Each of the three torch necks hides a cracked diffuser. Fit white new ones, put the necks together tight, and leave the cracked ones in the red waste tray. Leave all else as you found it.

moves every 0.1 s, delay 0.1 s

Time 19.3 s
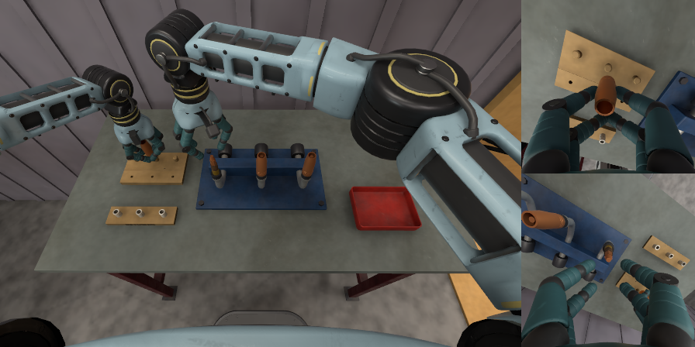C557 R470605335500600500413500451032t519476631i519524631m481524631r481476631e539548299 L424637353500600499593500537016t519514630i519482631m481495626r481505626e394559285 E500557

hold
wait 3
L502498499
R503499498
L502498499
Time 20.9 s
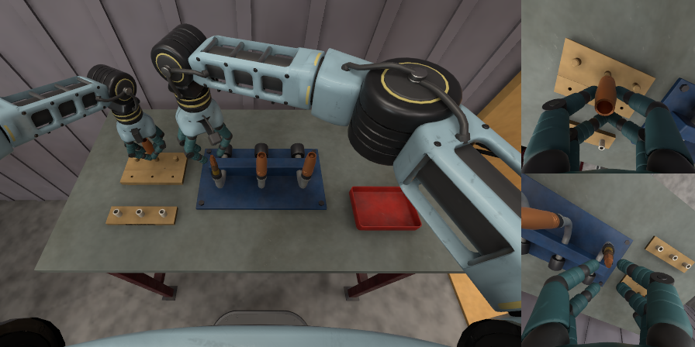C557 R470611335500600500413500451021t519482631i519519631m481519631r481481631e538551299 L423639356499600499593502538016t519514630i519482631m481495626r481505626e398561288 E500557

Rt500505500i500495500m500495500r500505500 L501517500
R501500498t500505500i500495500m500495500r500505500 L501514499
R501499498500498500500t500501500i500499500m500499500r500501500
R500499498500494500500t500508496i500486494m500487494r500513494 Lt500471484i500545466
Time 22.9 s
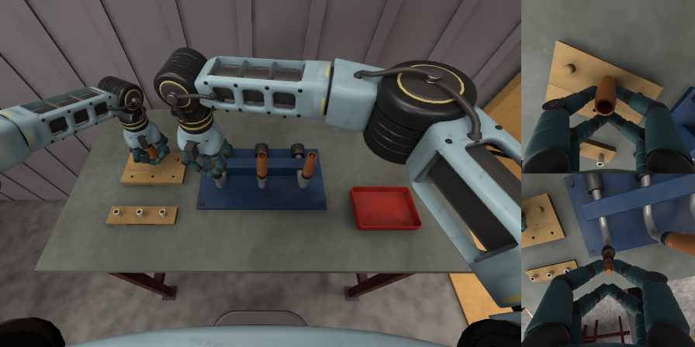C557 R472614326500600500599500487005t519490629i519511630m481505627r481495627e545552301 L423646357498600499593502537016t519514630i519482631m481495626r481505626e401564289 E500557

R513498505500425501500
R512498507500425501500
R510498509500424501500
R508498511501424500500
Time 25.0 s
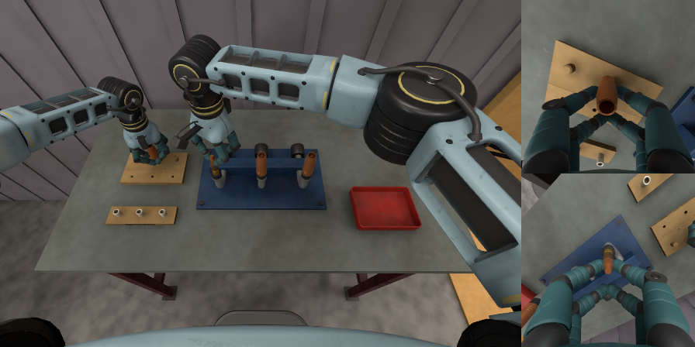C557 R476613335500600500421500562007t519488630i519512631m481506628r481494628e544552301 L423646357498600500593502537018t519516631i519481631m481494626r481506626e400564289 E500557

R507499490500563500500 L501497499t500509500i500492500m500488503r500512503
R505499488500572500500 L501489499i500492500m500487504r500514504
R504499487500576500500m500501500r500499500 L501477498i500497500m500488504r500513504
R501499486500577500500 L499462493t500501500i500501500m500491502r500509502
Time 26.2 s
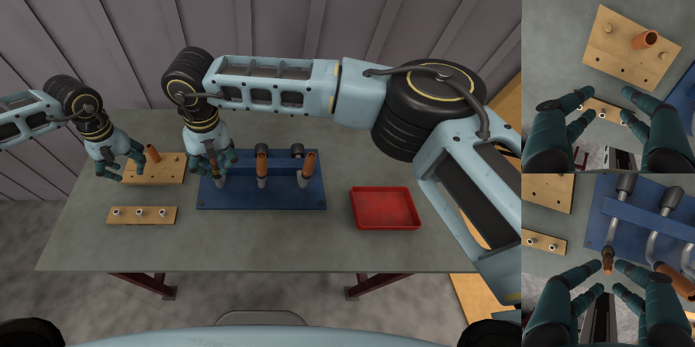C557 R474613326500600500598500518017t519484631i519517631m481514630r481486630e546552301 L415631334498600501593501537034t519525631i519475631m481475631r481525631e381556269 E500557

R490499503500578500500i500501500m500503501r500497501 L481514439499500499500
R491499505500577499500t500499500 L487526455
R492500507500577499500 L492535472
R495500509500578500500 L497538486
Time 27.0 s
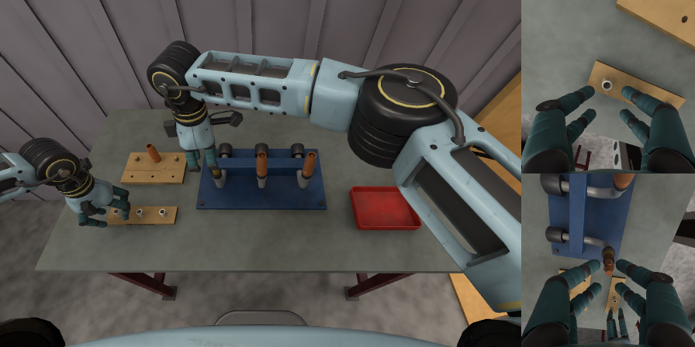C557 R468614331500600500506500400019t519483631i519518631m481517631r481483631e538552299 L407645312500600500593500537034t519525631i519475631m481475631r481525631e374557252 E500557

R507499509500577500500
R509499508500573500500
R509499506500565500500
R507499504500546500500
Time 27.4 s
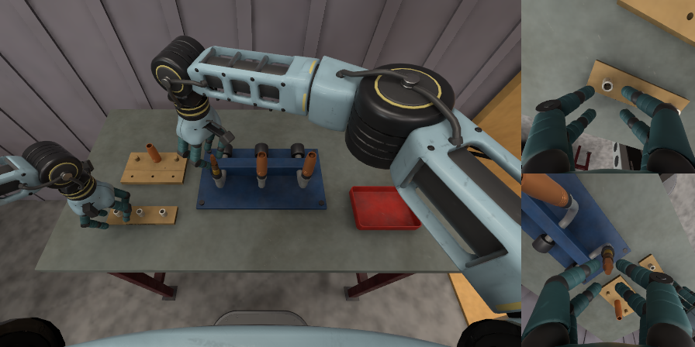C557 R470613334500600500430500429019t519483631i519518631m481517631r481483631e538552299 L407647312500600500593500537034t519525631i519475631m481475631r481525631e374557252 E500557

hold
hold
hold
hold
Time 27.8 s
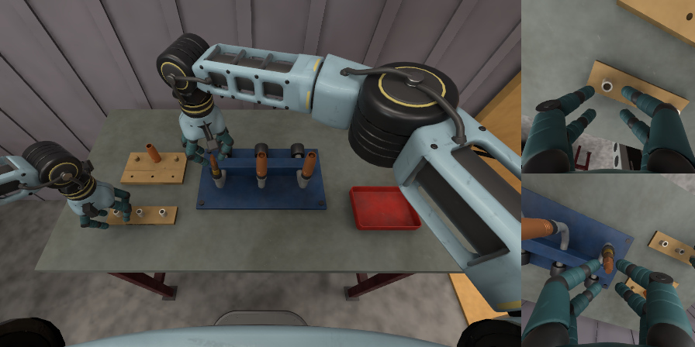C557 R471613336500600500408500461019t519483631i519518631m481517631r481483631e539552299 L407647312500600500593500537034t519525631i519475631m481475631r481525631e374557252 E500557

hold
Rt500504500i500496500m500495500r500505500
hold
R501500498501498500500i500496500m500495500r500505500
R501500498501494500500t500504500i500496500m500495500r500505500
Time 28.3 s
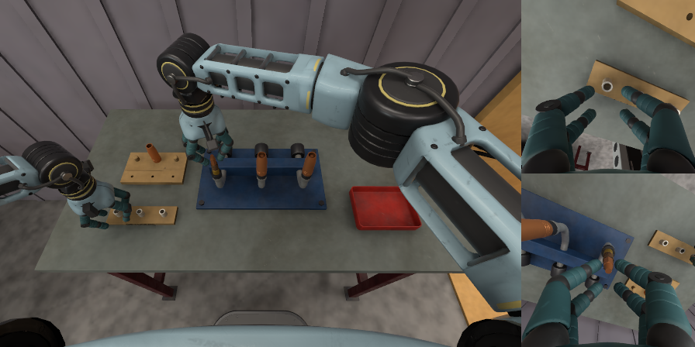C557 R471613336500600500408500462014t519485631i519516631m481515631r481485631e539552299 L407647312500600500593500537034t519525631i519475631m481475631r481525631e374557252 E500557

R499499497500482500500t500504500i500496500
R497499496500468500500t499500500i500499500m500499500r500501500
R495499493500451500500t500510495i500482491m500483491r500517491
R495499491500437500500t500521488i500467479m500469479r500531479
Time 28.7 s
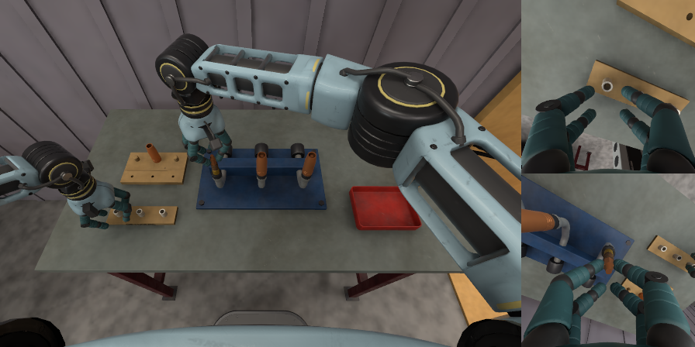C557 R470613335500600500415500448010t519488631i519514631m481510631r481490631e538552299 L407647312500600500593500537034t519525631i519475631m481475631r481525631e374557252 E500557

R496499489500428500500t500525484i500461472m500465473r500535473
R497499488500424500500t500526484i500461471m500467473r500534473
R500498487500423500500t500526483i500460468m500466471r500534471
R502498486500423500500r500534471
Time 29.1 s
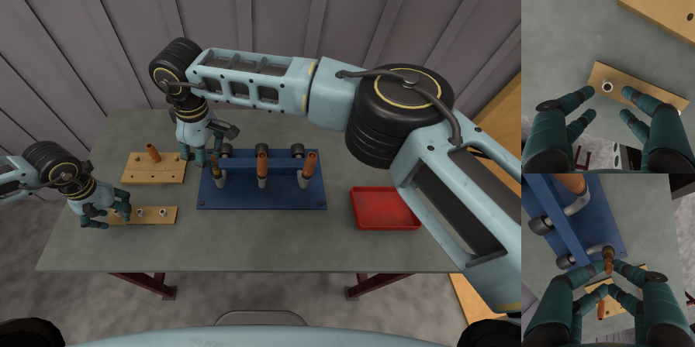C557 R469614333500600500470500405005t519490629i519511630m481505628r481495628e538552299 L408647312500600500593500537034t519525631i519475631m481475631r481525631e374557252 E500557

R505498487500422500500m500465471
R508498488500422500500
R510498489500422500500
R512498491500423500500
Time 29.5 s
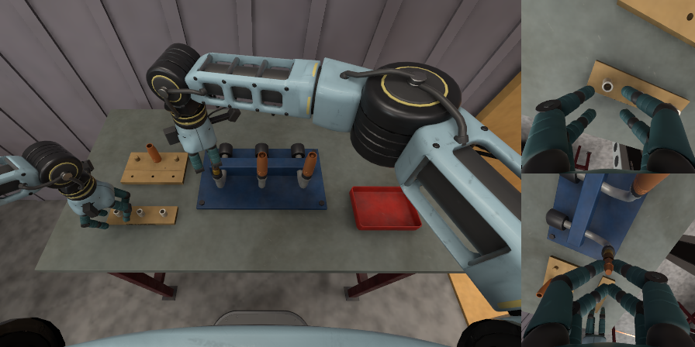C557 R469614329500600500551500414005t519490629i519511630m481505628r481495628e540552300 L408647312500600500593500537034t519525631i519475631m481475631r481525631e374557252 E500557

R513498494500423500500
R514498496500423500500
R515498499500422500500
R515498501500422500500
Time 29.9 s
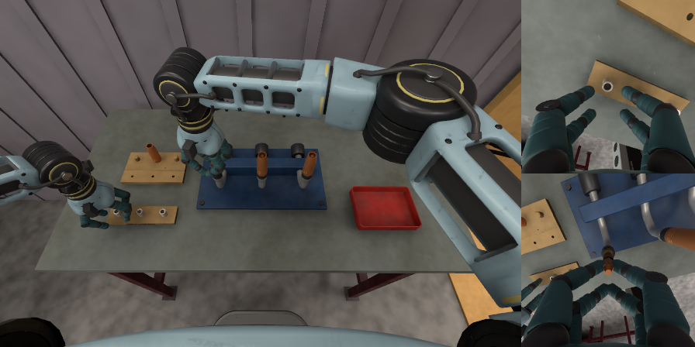C557 R472614327500600500598500481005t519490629i519511630m481505628r481495628e545552301 L408647312500600500593500537034t519525631i519475631m481475631r481525631e374557252 E500557

R514498504500422500500
R513498507500423500500
R511498509500423500500
R509498510500423500500
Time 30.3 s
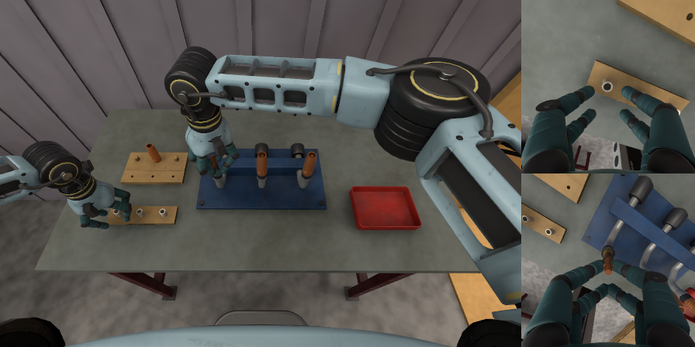C557 R476614327500600500579500562005t519490629i519511630m481505628r481495628e548552301 L408647312500600500593500537034t519525631i519475631m481475631r481525631e374557252 E500557

R506498511500423500500
R504498512500423501500
R501498512500422501500
R498498512500423501500
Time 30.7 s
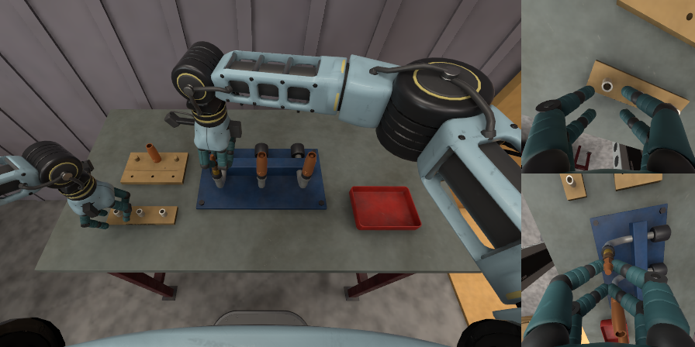C557 R478614331500600500507500600005t519490629i519511630m481505628r481495628e548552302 L407647312500600500593500537034t519525631i519475631m481475631r481525631e374557252 E500557

R496498510500427500500
R495498508500435500500
R497498505500454500500
hold
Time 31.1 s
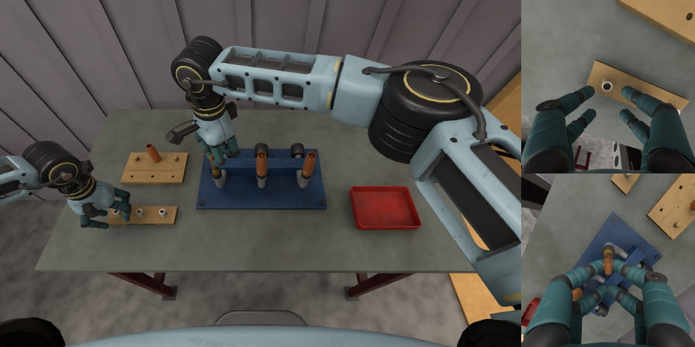C557 R476613334500600500433500574005t519490629i519511630m481505628r481495628e545552301 L407646312500600500593500537034t519525631i519475631m481475631r481525631e374557252 E500557

hold
hold
hold
hold
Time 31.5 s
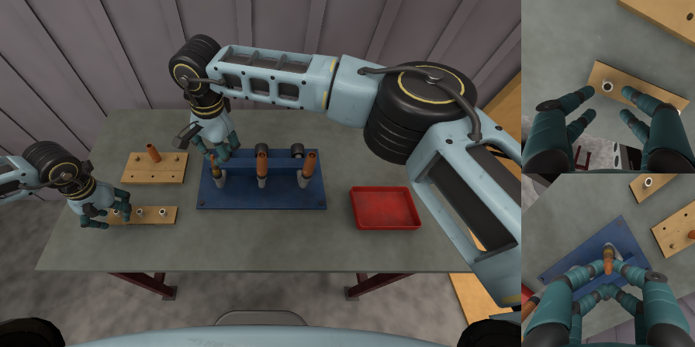C557 R476613335500600500418500557005t519490629i519511630m481505628r481495628e544552301 L407647312500600500593500537034t519525631i519475631m481475631r481525631e374557252 E500557

Rt500520489i500467478m500472480r500528480
R502498499500504500500t500507497i500488495m500490495r500510495
R504498497500516500500t500499500i500501500m500501500r500499500
R505498495500532500500t500497500i500503500m500503500r500497500
R507499493500550500500t500497500i500504500m500503500r500497500
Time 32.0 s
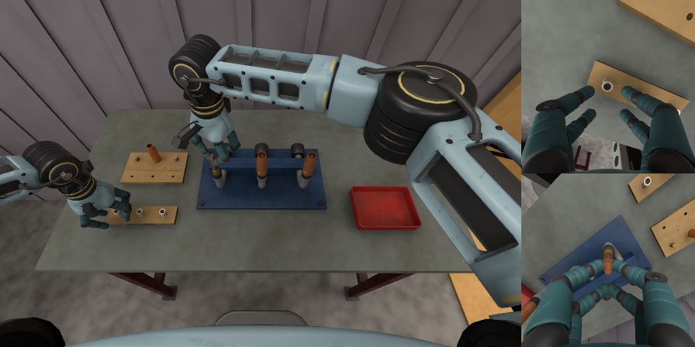C557 R476613335500600500420500560007t519488630i519512630m481506629r481494629e545552301 L407647312500600500593500537034t519525631i519475631m481475631r481525631e374557252 E500557

R507499490500564500500
R505500487500573500500
R503499486500577500500i500500499
R501499486500578500500
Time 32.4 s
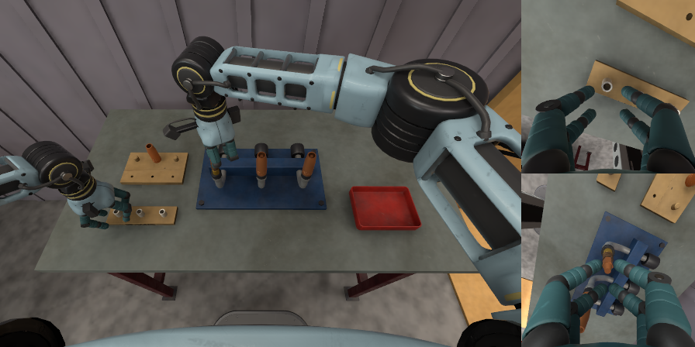C557 R477613333500600500469500595014t519485630i519515630m481509629r481491629e547552301 L407647312500600500593500537034t519525631i519475631m481475631r481525631e374557252 E500557

R499499487500579500500i500501500m500504500r500496500
R496500488500579500500t500499501m500506502r500494502
R494500489500579500500t500498501i500502501m500507502r500493502
R492499491500579500500
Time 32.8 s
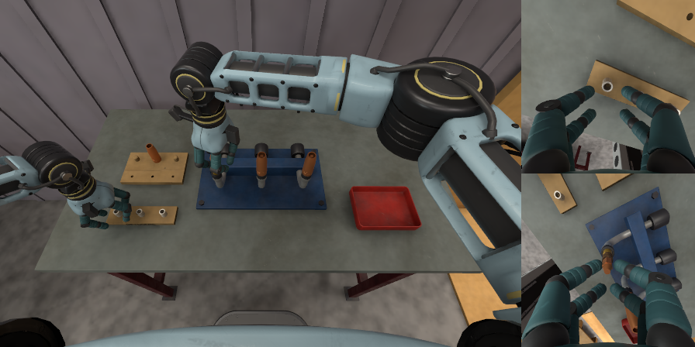C557 R477613329500600500551500586015t519485630i519516630m481511629r481489629e549552302 L407647312500600500593500537034t519525631i519475631m481475631r481525631e374557252 E500557

R490499493500579500500
R489499495500579500500t500499501i500501501m500502501r500498501
R489499497500579500500m500502501
R489500500501579500500t500499500r500498500
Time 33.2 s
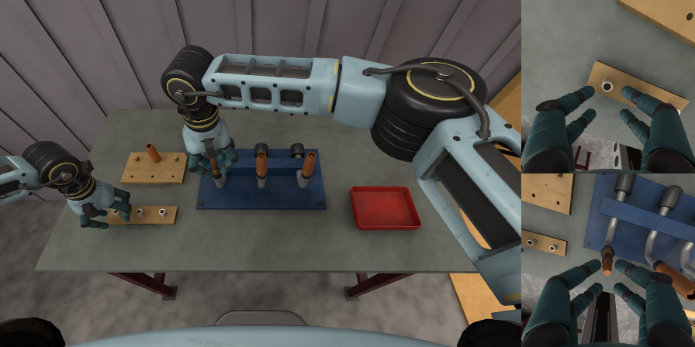C557 R474613327500600500599500517018t519483631i519517631m481516631r481484631e546552301 L407647312500600500593500537034t519525631i519475631m481475631r481525631e374557252 E500557

R490500503501579500500m500501500
R491499506500579500500r500499500
R492499507500578500500
R495499509500578500500
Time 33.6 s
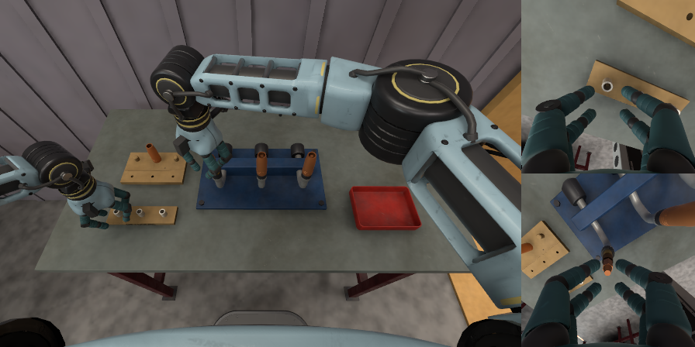C557 R470613328500600500577500436019t519482631i519518631m481517631r481482631e542552300 L407647312500600500593500537034t519525631i519475631m481475631r481525631e374557252 E500557

R497499510500578500500
R500499511501579500500
R502499511501579500500
R505500511500579500500
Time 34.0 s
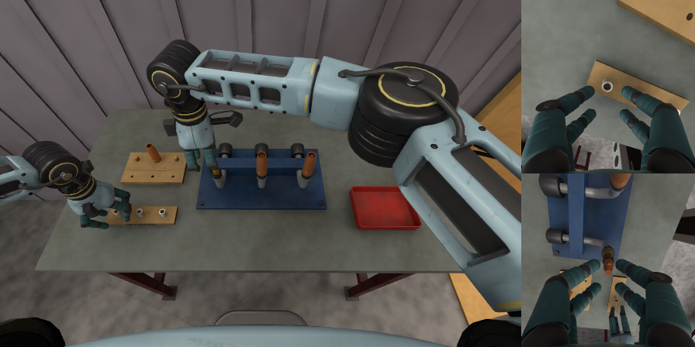C557 R468613331500600500503500400019t519482631i519518631m481517631r481482631e538552299 L407647312500600500593500537034t519525631i519475631m481475631r481525631e374557252 E500557

R507500510500578500500
R509500508500574500500
R509499505500566500500
R508499503500547500500
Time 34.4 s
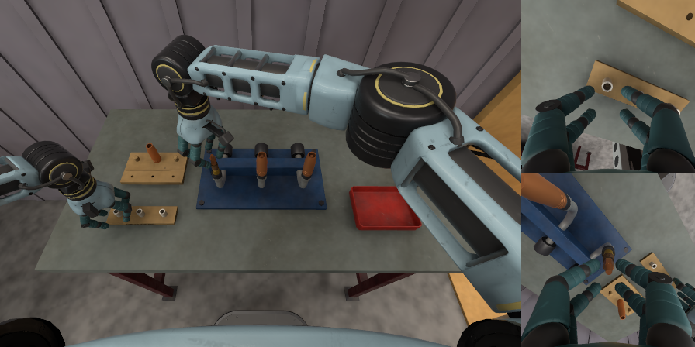C557 R470613335500600500427500432019t519482631i519518631m481517631r481482631e538552299 L407647312500600500593500537034t519525631i519475631m481475631r481525631e374557252 E500557

hold
hold
hold
hold
